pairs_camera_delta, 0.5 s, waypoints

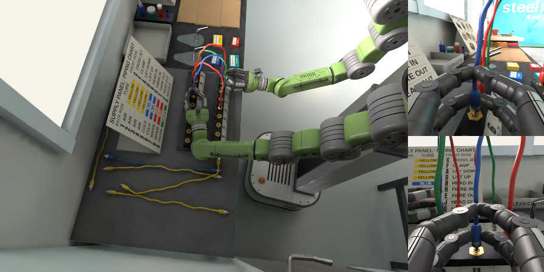R 91 -254 1079, -99 -15 -6, 12 -92 38, 0, tips 18 -3 145, 18 6 147, -18 11 145, -18 -11 145. L -42 -185 1044, -14 -93 34, 99 -11 9, 0, tips 20 3 146, 18 -7 147, -18 -12 145, -18 10 145. Base. Camera 1776, 3 -39 -92

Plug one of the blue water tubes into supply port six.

R: position x=+0 y=+1 z=+3 rotation rx=+0.0 ry=+0.2 rz=-0.1 thumb thumb_x=+0 thumb_y=+31 thumb_z=-23 index index_x=+0 index_y=-46 index_z=-39 middle middle_x=+0 middle_y=-44 middle_z=-34 ring ring_x=+0 ring_y=+43 ring_z=-33 | L: position x=+0 y=+1 z=+3 rotation rx=-0.1 ry=+0.0 rz=+0.0 grip=+1 thumb thumb_x=-1 thumb_y=-32 thumb_z=-24 index index_x=+0 index_y=+46 index_z=-40 middle middle_x=+0 middle_y=+43 middle_z=-32 ring ring_x=+0 ring_y=-42 ring_z=-32 | base forward=+0 left=+0 turn_left=+0.0
